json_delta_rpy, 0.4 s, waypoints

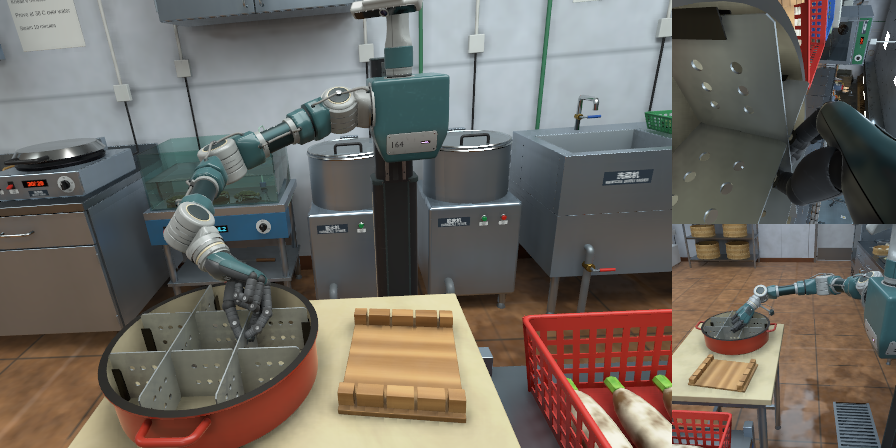R 644 -367 86, 74 0 -67, 0 100 0, 0, tips 15 36 124, 24 51 126, 7 52 125, -10 43 56, -22 42 51. Camera 1218 -208 495, -93 0 -37, 4 100 -8

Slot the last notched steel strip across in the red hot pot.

{"arm": {"position": {"x": -0.6, "y": -0.3, "z": 9.1}, "rotation": {"roll": -0.1, "pitch": 0.0, "yaw": 0.0}, "grip": 0.31, "thumb": {"thumb_x": -0.1, "thumb_y": -14.1, "thumb_z": -0.1}, "index": {"index_x": 0.8, "index_y": 22.6, "index_z": -1.8}, "middle": {"middle_x": 0.0, "middle_y": 17.1, "middle_z": 0.2}, "ring": {"ring_x": 0.0, "ring_y": -3.0, "ring_z": 4.0}, "little": {"little_x": 1.0, "little_y": -2.0, "little_z": 3.0}}}
